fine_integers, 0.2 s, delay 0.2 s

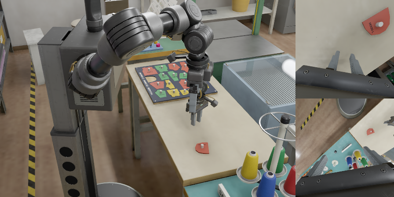R 439 -295 434, 0 0 -100, 13 99 0, 110. L 476 94 59, 0 0 -100, -65 -76 0, 32. Base. Camera 384 -1244 1033, -9 84 -54, 100 10 -1
43878,-29473,43402,-2073,-31311,1,11000,47591,9445,5891,-29458,10913,50,3153,0,0,0

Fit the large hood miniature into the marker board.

43874,-29497,43392,-2074,-31308,-13,11000,49721,-140,5763,-29462,10927,-15,3153,2,0,-3
